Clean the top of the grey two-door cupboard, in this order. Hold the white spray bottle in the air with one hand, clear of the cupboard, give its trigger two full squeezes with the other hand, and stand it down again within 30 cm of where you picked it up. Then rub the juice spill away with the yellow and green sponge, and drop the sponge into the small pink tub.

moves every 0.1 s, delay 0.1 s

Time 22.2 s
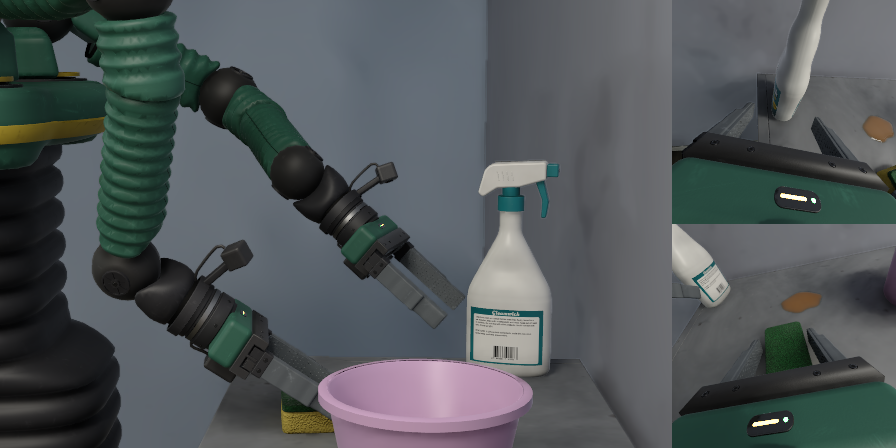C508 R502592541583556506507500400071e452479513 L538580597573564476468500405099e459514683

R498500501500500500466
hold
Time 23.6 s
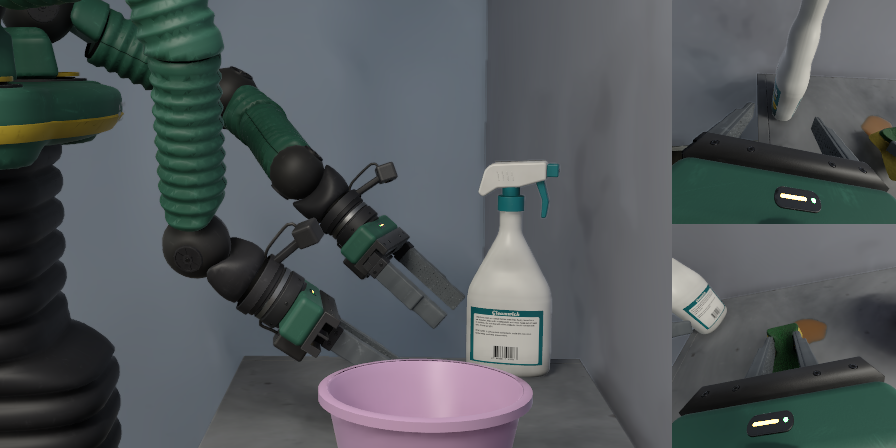C508 R526586540583556504505500400032e457472520 L538580597573564476468500405099e459514683

R532499499500502500500
R519499499
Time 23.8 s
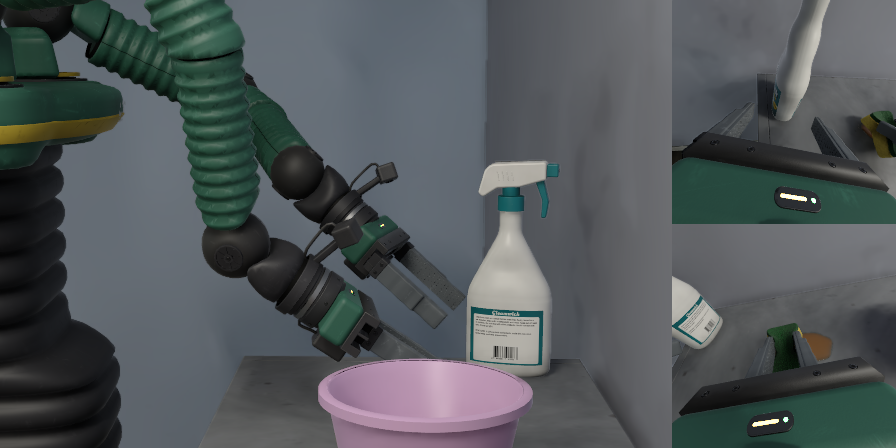C508 R533586539583556503504500400032e458472522 L539580597573564476468500405099e459514683

R507499500
R501498501
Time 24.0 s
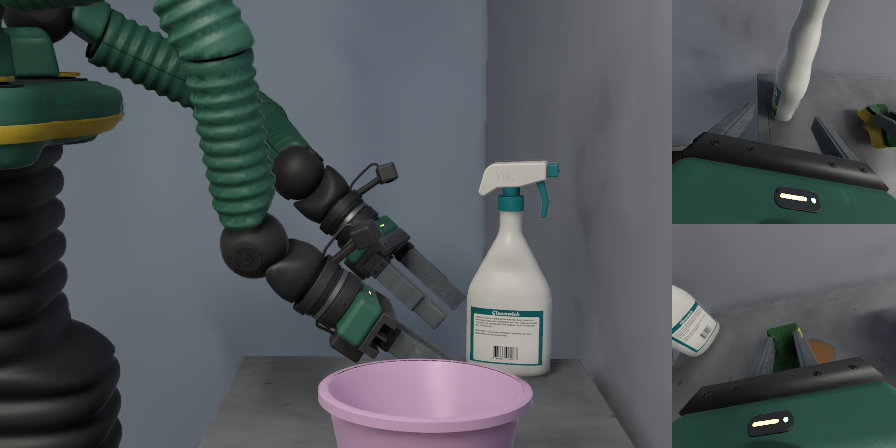C508 R537586539583556503503500400032e460473523 L539580597573564476468500405099e459514683

hold
R499498501
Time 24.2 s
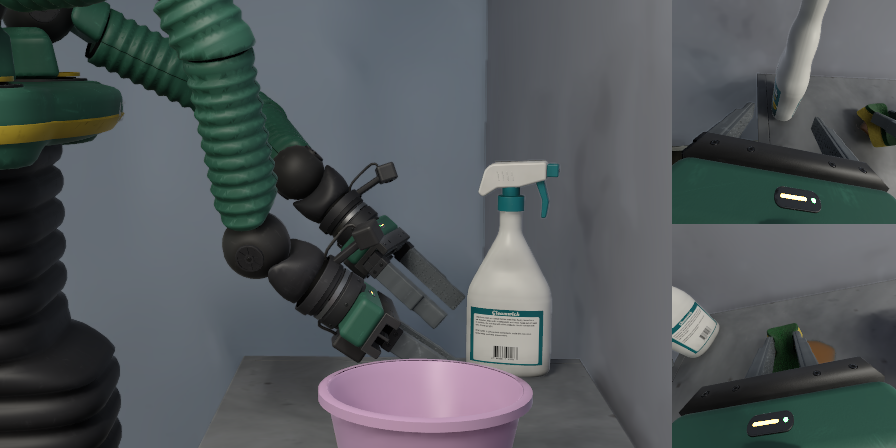C508 R537586539583556503503500400032e460473524 L538580597573564476468500405099e459514683

hold
R499502500
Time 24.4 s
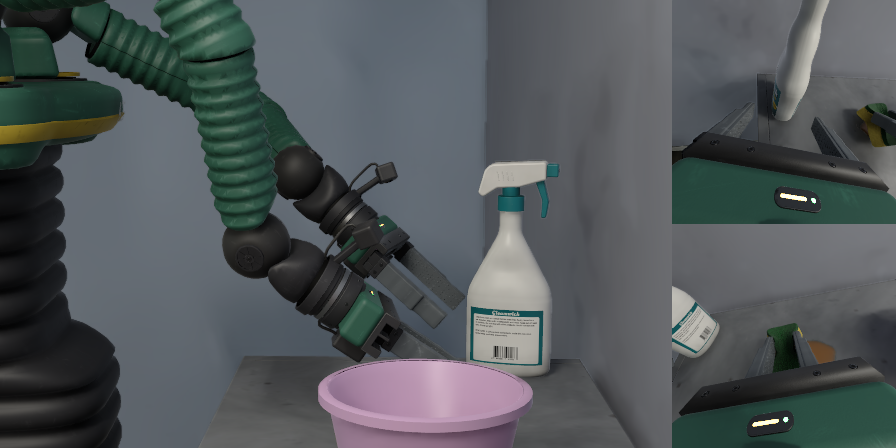C508 R537586539583556503503500400032e460473524 L538580597573564476468500405099e459514683

R498506500
R499512501500501499500
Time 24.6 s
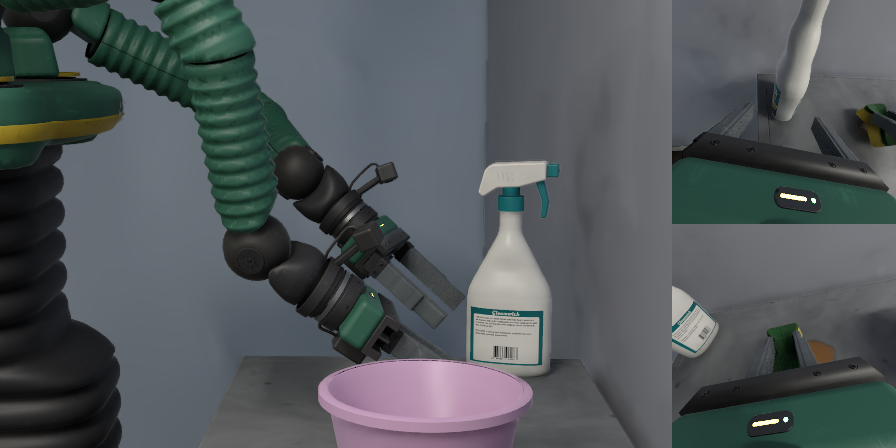C508 R537588539583556503503500400032e460475523 L538580597573564476468500405099e459514683

R499515501
R499514501
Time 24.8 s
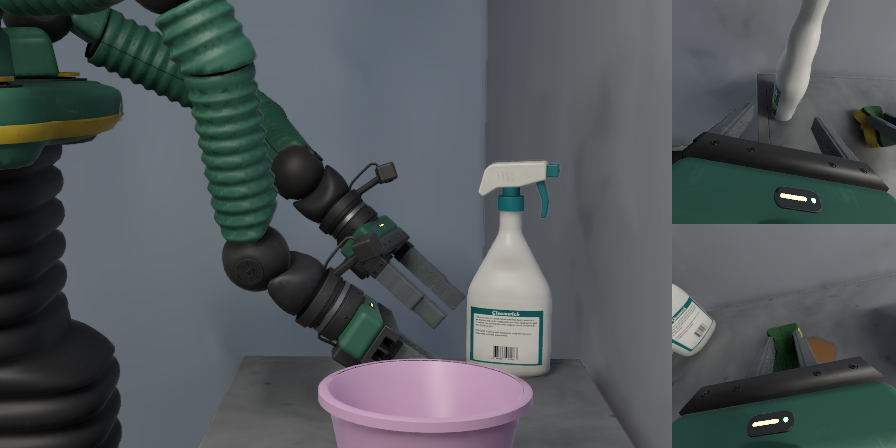C508 R537591539583555502502500400033e460478524 L538580597573564476468500405099e459514683

R498510499
R498507492
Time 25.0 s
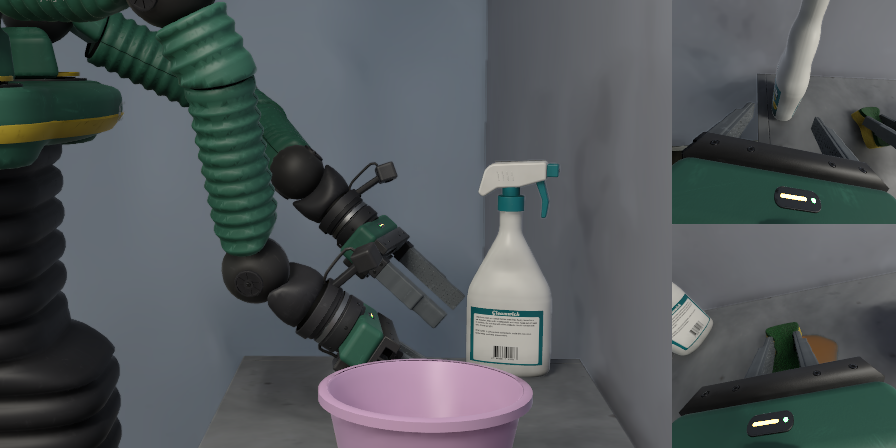C508 R537592539584555502502500400033e460480524 L538580597573564476468500405099e459514683

R499505482
R499505469
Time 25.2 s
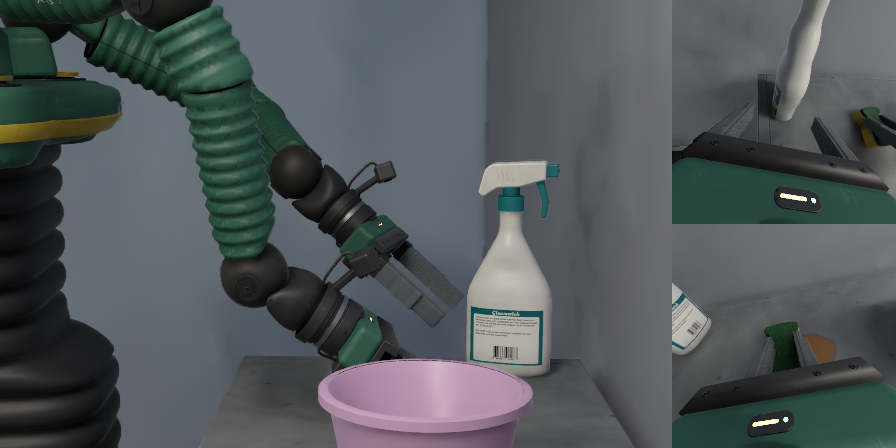C508 R537593536584555503503500400033e459481522 L538580598573564475468500405099e459514683

R500504459499500501500
R499504461
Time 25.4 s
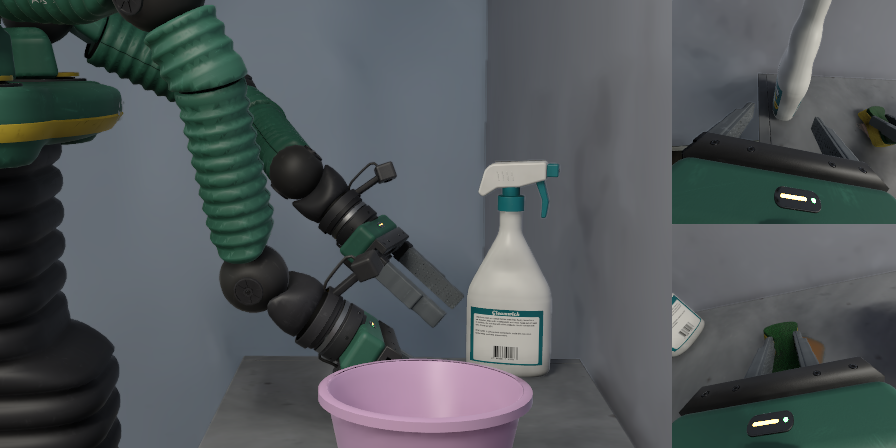C508 R537593531584555503503501400033e458481521 L538580598573564475468500405099e459514683

R499504470
R497503490e497503496
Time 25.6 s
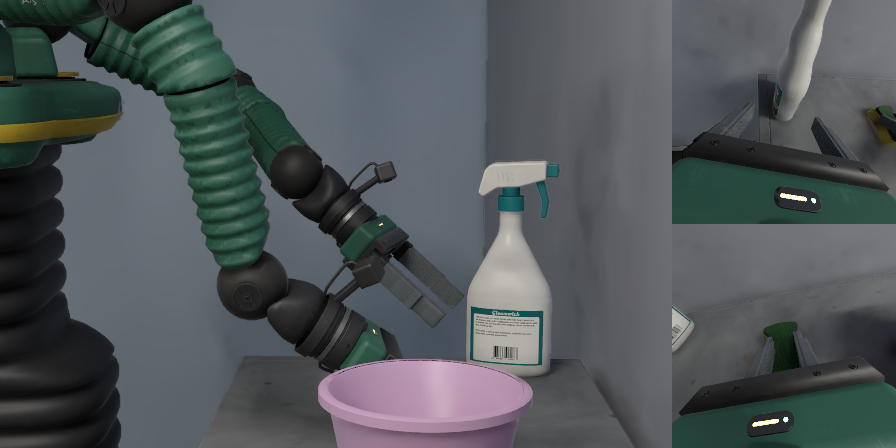C508 R537593523584554503504500400033e455482516 L538580598573564475468500405099e459514683

R495503509
R493504526
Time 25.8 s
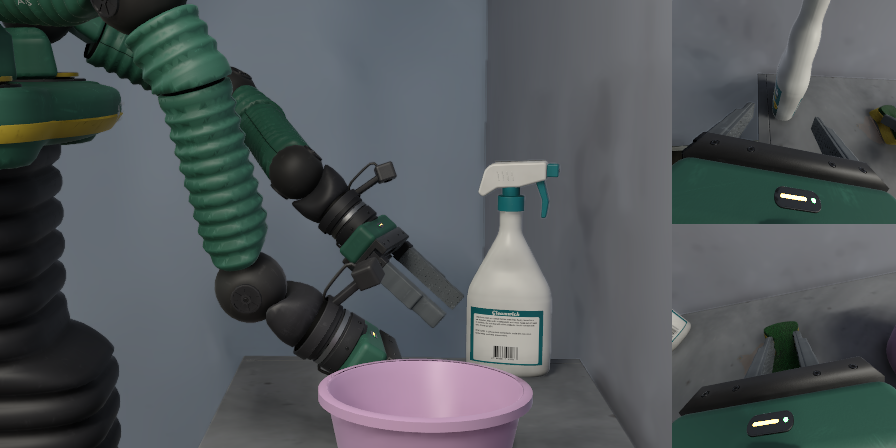C508 R537593524584554502503500400033e455482516 L538580597573564476468500405099e459514683

R491504537
R491503538
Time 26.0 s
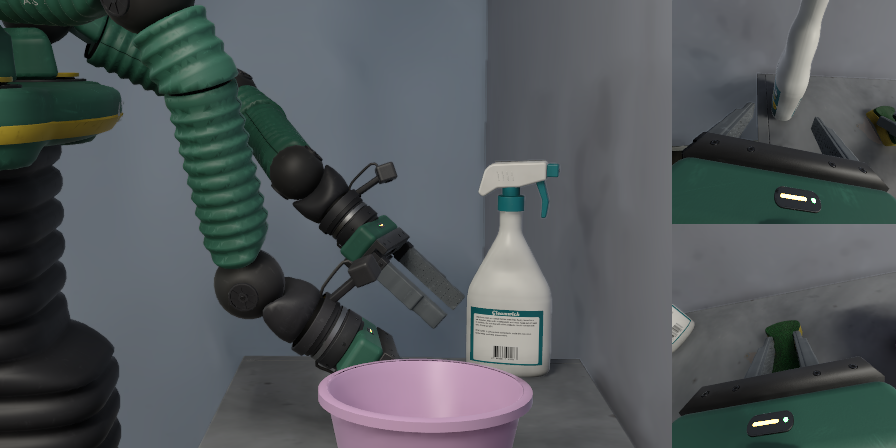C508 R536593530584554501502499400033e457481520 L538580597573564476468500405099e459514683

R493503530
R495503511
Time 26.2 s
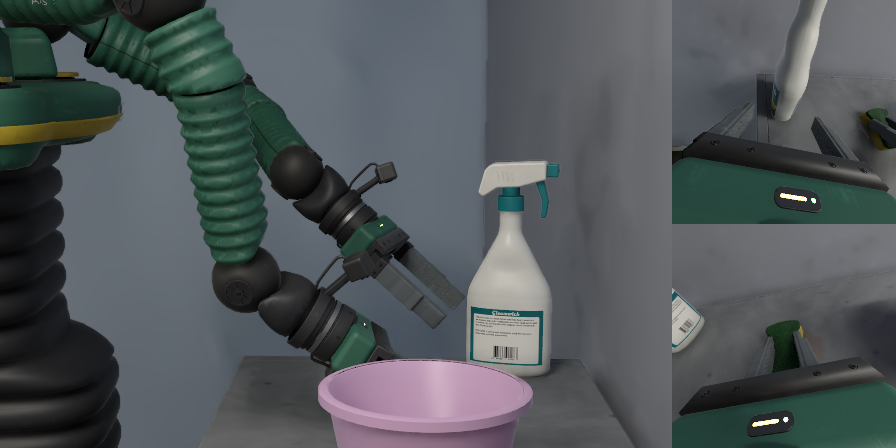C508 R535593536584554501502499400033e459481522 L538580597573564476468500405099e459514683

R497503493
R498503475
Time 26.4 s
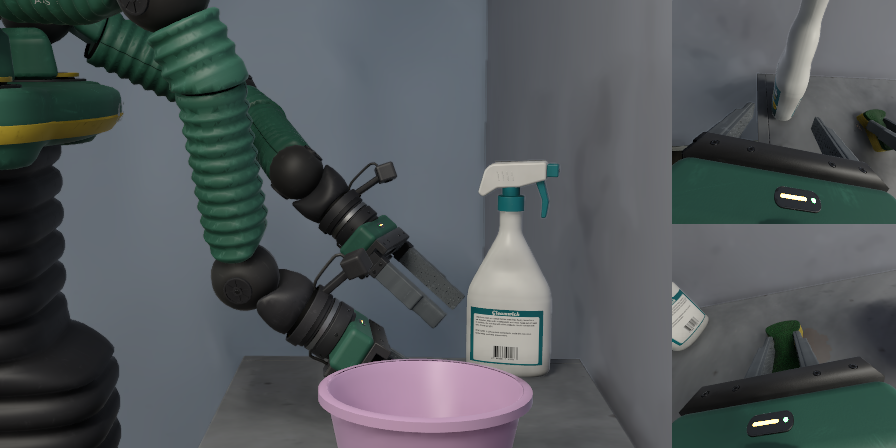C508 R535593536584554501502499400033e459481522 L538580597573564476468500405099e459514683

R499503463
R499503462
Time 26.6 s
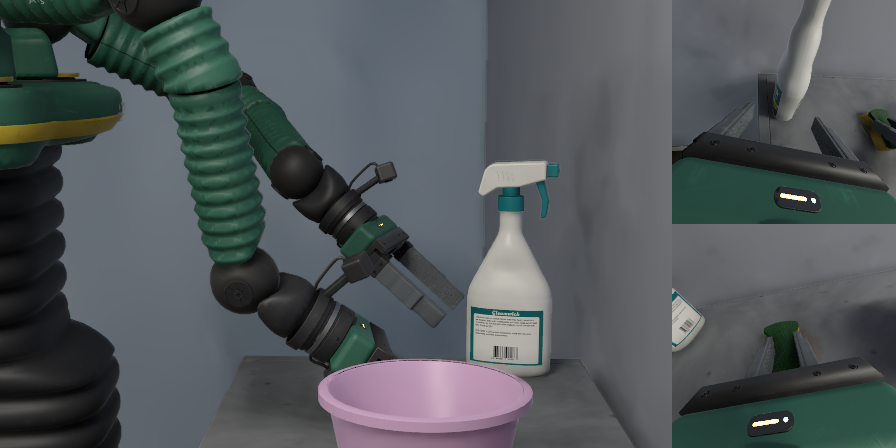C508 R535593529584555503503500400033e456481518 L538580598573564475468500405099e459514683

R499502470
R499498481
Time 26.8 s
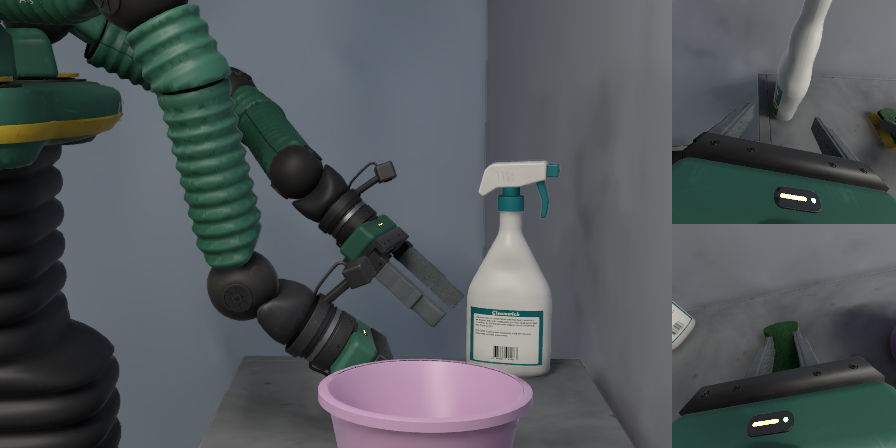C508 R535593523584555503504500400033e454481515 L538580598573564475468500405099e459514683

R498491491
R496479497499501502500
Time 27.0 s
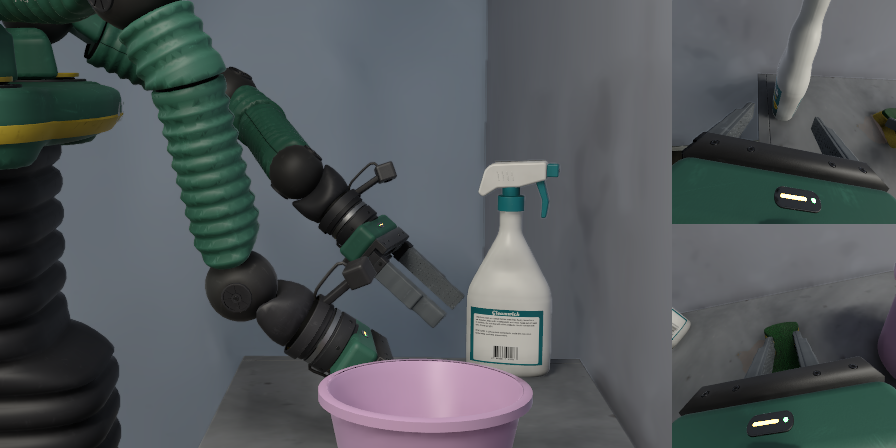C508 R535591521583555503503500400033e453479515 L538580597573564476468500405099e459514683

R494467500499501503500
R491456500500500505500
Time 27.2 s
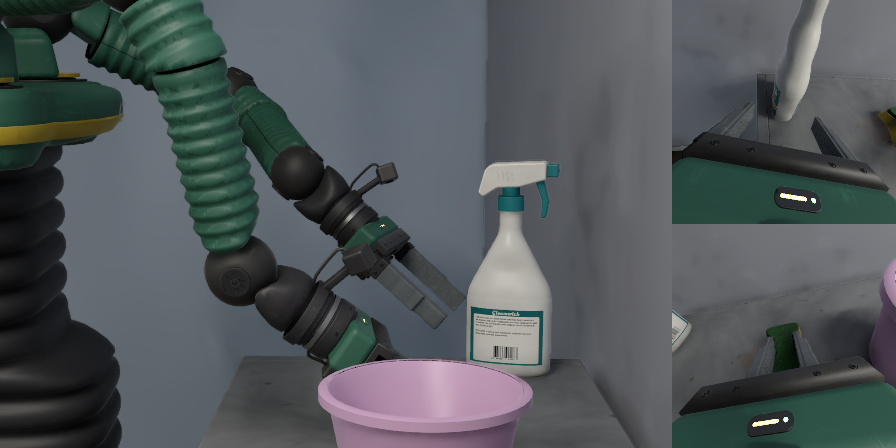C508 R534588520583556502502500400032e453476515 L539580597573564476468500405099e459514683

R489450497500500506500
R489449489500500507500e482446501
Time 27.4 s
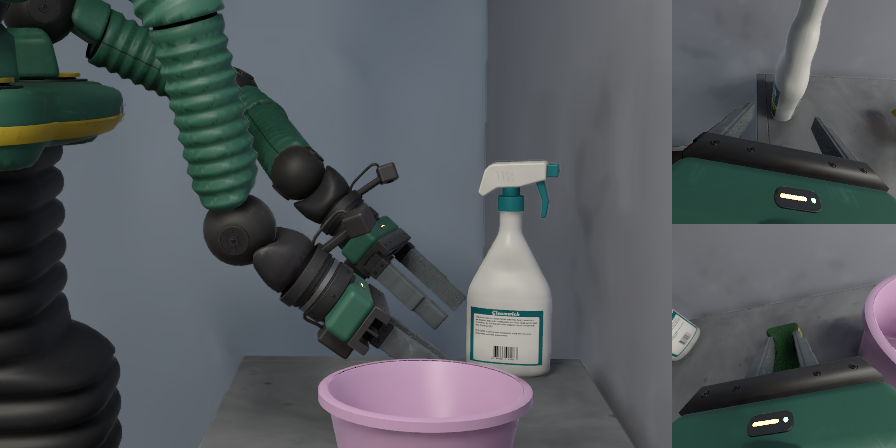C508 R532576520580560501502500400032e451460516 L539580597573564476468500405099e459514683

R491451482500500507500e476452498
R492457473500500508500e471462493
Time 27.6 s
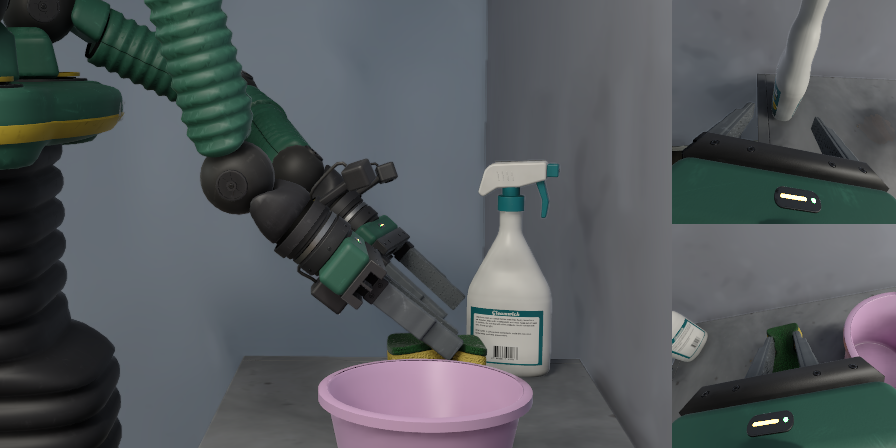C508 R530566516576564501502500400032e446449516 L538580597573564476468500405099e459514683

R492465466500500509500e466475485
R492475459500500510500e460493472
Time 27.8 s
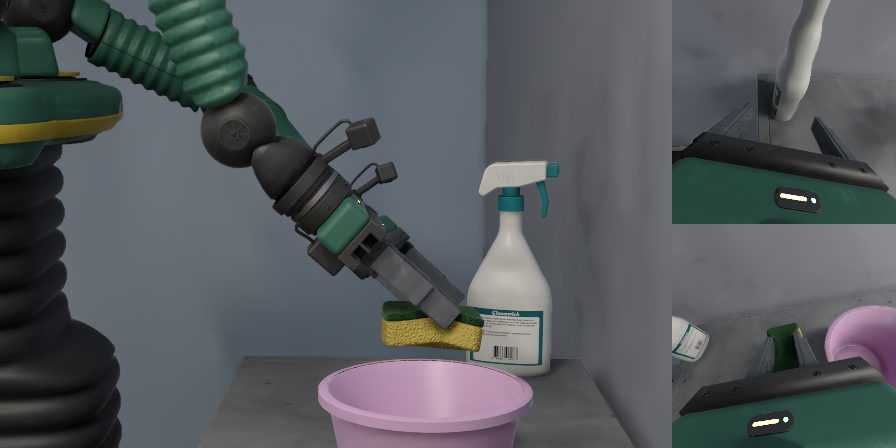C508 R528558509572569501502500400032e439443514 L538580597573564476468500405099e459514683

R491485454500499510500
R490493448499499508500
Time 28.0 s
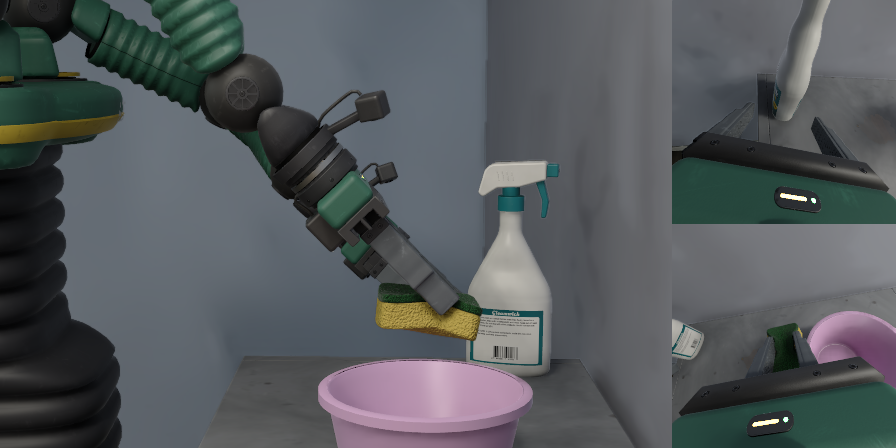C508 R527555500566575502502500400032e429445505 L538580597573564475468500405099e459514683

R489497445499500506500e452550457
R490500452500500505500e468545473
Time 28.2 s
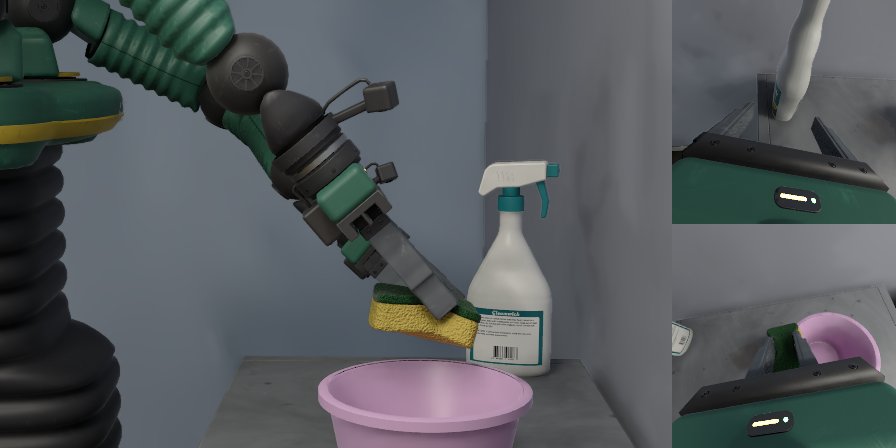C508 R524555488563578501502499400032e418456496 L538580597573564476468500405099e459514683

R492501463500500504500e484535485
R495501476500500502500e493522493
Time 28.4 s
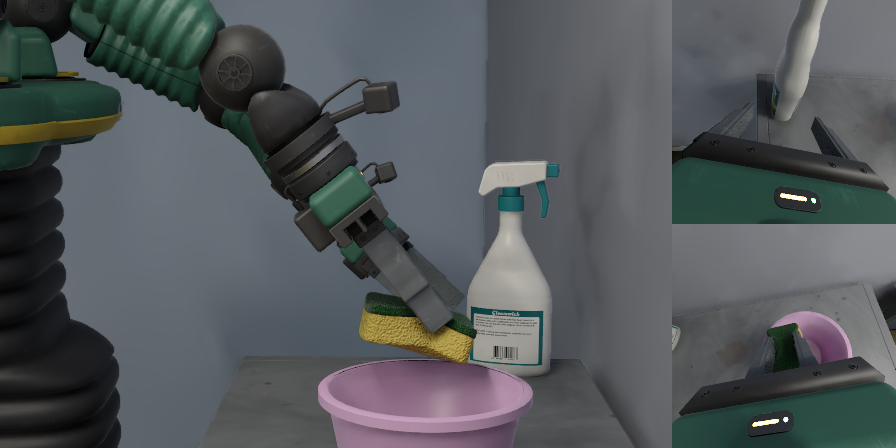C508 R523556479560580501502500400032e414463492 L538580597573564476468500405099e459514683

R496500487500500501500e498512497
R498499495
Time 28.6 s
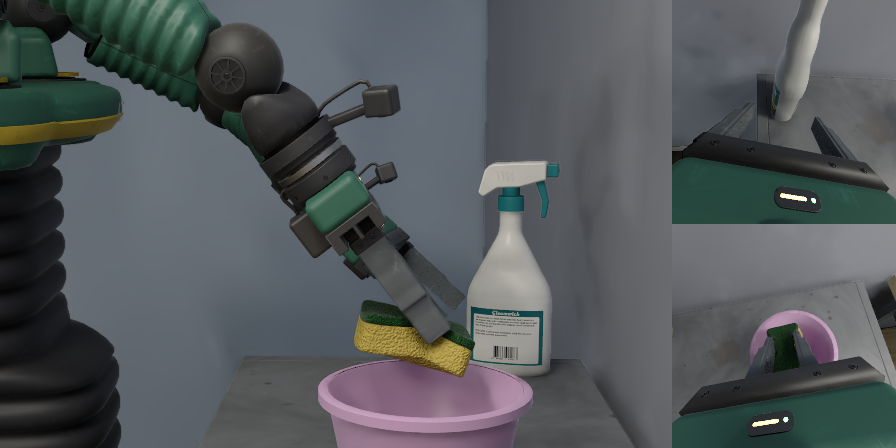C508 R522556475559581502503500400032e413466491 L538580597573564476468500405099e459514683

hold
hold
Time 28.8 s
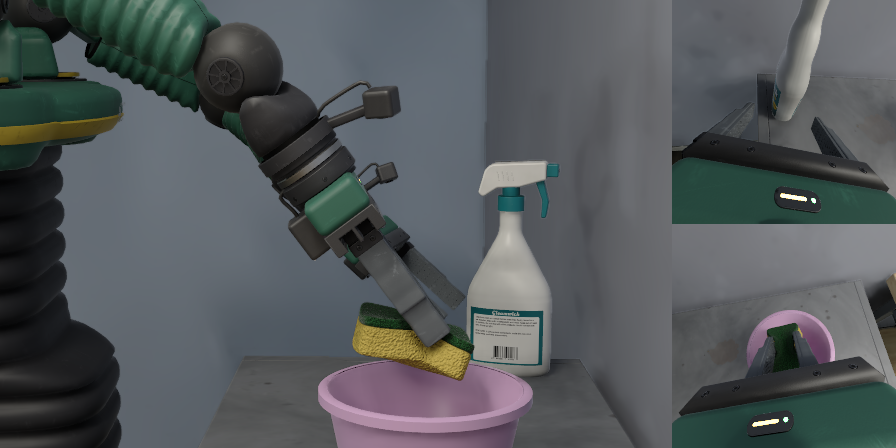C508 R522556475559581502502500400032e413466491 L538580597573564476468500405099e459514683

hold
R500497509
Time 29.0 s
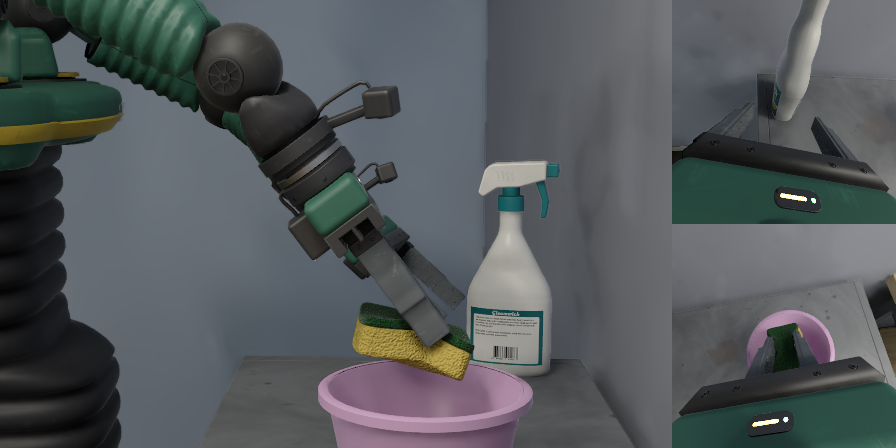C508 R522556475559581501502500400032e413466491 L538580597573564476468500405099e459514683

R502495519500500499500
R505493533500500497500
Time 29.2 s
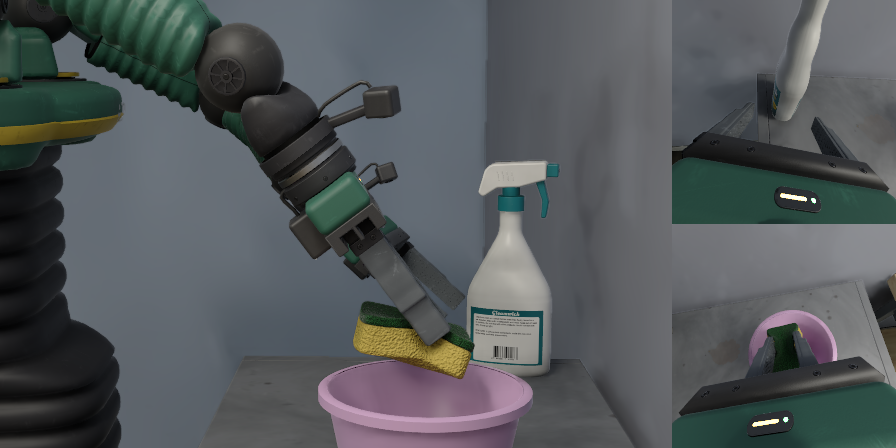C508 R523556478560580502502500400032e414464492 L538580597573564476468500405099e459514683

R508493546500500496500
R509495555500499496500
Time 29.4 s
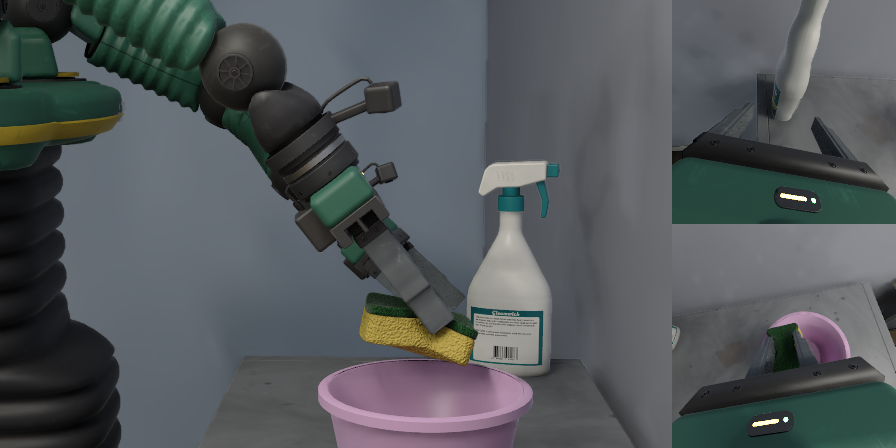C508 R524555484561579501502500400032e415461493 L538580597573564476468500405099e459514683

R509499559500499496500
R510506558501500496500e564459560
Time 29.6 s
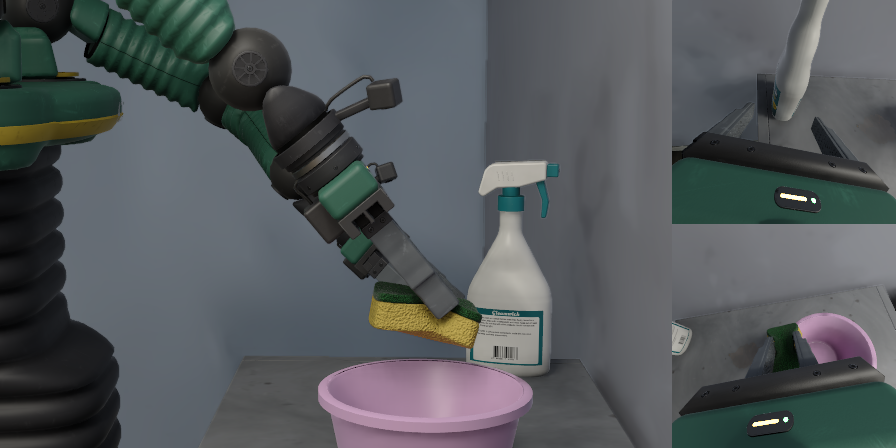C508 R526555496564577502503500400032e421452498 L538580597573564476468500405099e459514683

R511510553501500494500e559480558
R511520548500500493500e549503545
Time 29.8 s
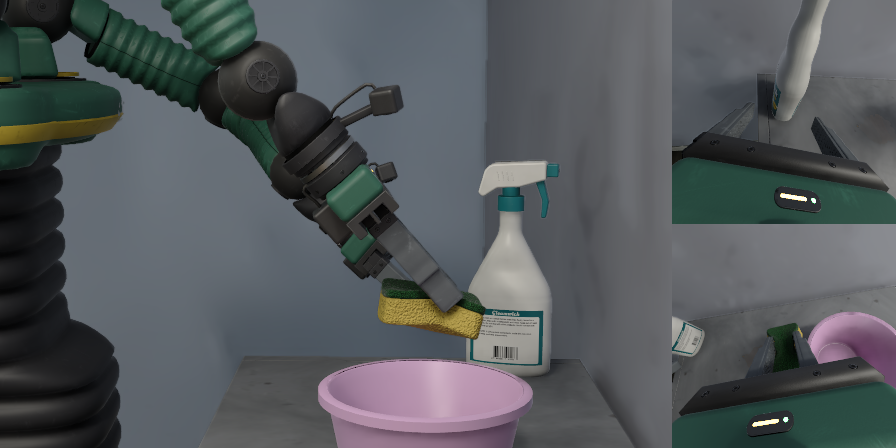C508 R530557511567574503503501400032e441441517 L539580597573564476468500405099e459514683

R510527544499500493500e542519534
R509532541499500493500
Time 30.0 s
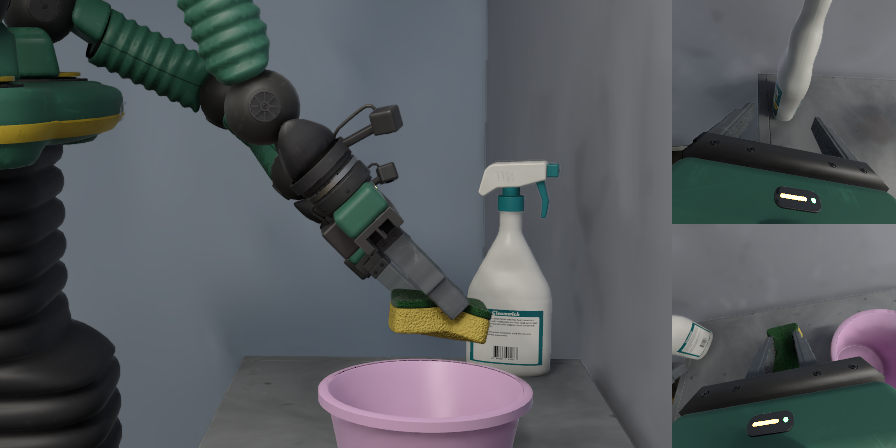C508 R532561518570571503503501400032e446442521 L539580598573564476468500405099e459514683

R510534541500500493500
R511534543500500492500
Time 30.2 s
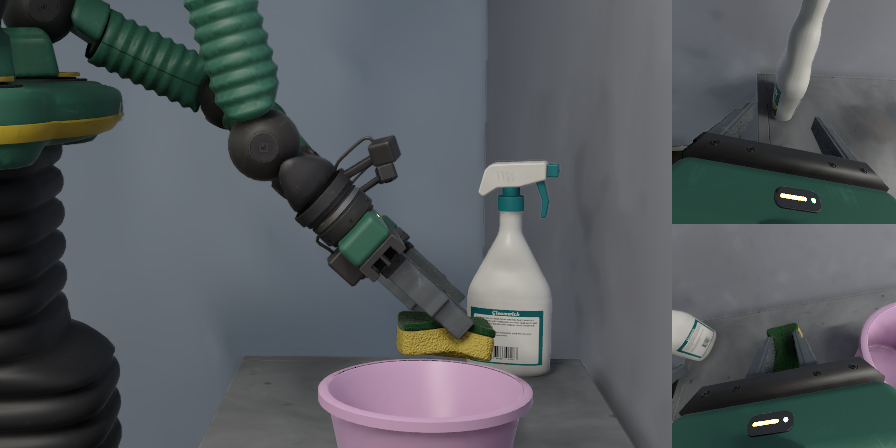C508 R535571528575566503504500400032e457451529 L538580597573564476468500405099e459514683

R511532545500500492500
R509532542500500493500
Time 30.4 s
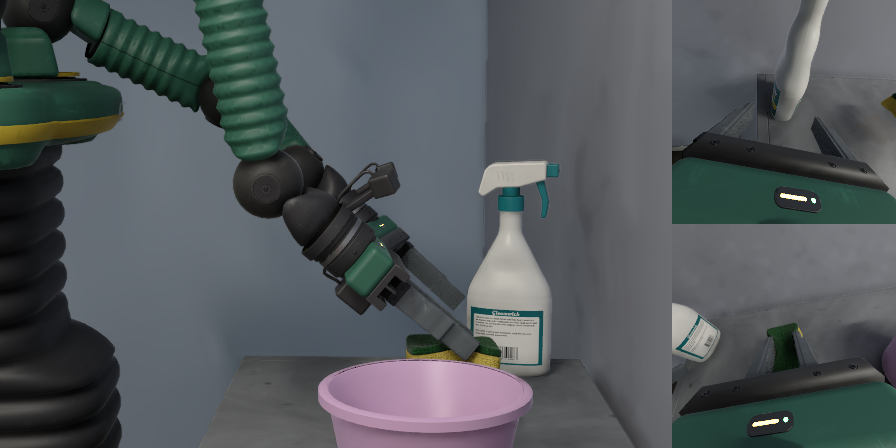C508 R538578537578562503504500400032e463460534 L538580597573564476468500405099e459514683

R508532537500500494500
R505530526500500495500e508542505
